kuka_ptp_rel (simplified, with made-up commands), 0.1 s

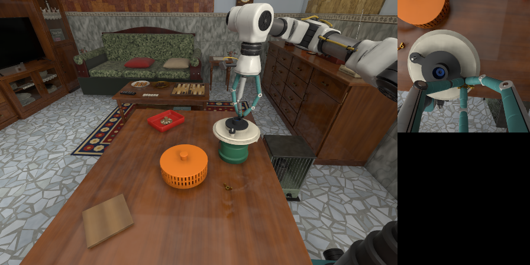R joints 132 78 -113 114 -79 98 -31, 424 -350 159, 0 0 -100, -42 -91 0, 6, tips 0 -6 199, 9 5 199, -11 7 200. Torso joints 259. Base. Camera 549 249 470, 4 -83 -56, -100 -5 0

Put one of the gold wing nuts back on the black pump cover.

PTP_REL {A1 0.09, A2 0.23, A3 0.04, A4 0.00, A5 -0.02, A6 0.20, A7 1.81}
GRIP(0.0)
